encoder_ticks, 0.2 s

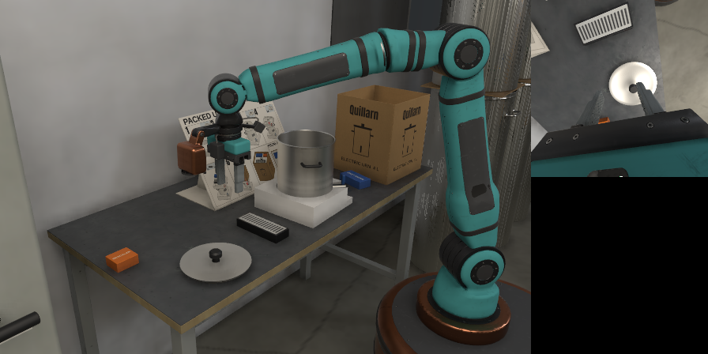R joints -44 9 95 0 76 -36, 555 468 187, 0 -1 -100, -98 18 0, 58. Base. Camera -159 1285 646, 55 -74 -38, -80 -59 0
1552,2148,3130,2043,2916,1637,58,0,0,2048

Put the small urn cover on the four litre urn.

1506,2193,3127,2048,2871,1681,58,0,0,2048
